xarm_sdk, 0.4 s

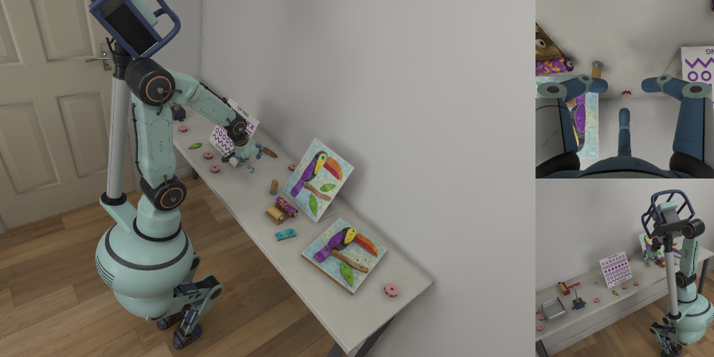R 346 -40 138, 46 -5 -89, 58 77 26, 52, tips 0 -34 135, 30 17 135, -30 17 135. Base. Camera -504 -758 981, 62 46 -63, 68 -72 15
arm.set_servo_cartesian([346.5, -39.5, 138.3, 163.7, 22.3, 136.5])
arm.set_gripper_position(312)
arm.move_thumb(0.0, -34.0, 135.0)
arm.move_index(29.7, 16.6, 135.4)
arm.move_middle(-29.8, 16.6, 135.3)
base.move(0.0, 0.0, 0.0)

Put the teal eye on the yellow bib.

arm.set_servo_cartesian([346.6, -39.1, 138.2, 163.7, 22.4, 136.5])
arm.move_thumb(0.0, -34.8, 135.0)
arm.move_index(29.8, 16.7, 135.4)
arm.move_middle(-29.7, 16.5, 135.0)
base.move(11.5, 67.8, -0.1)
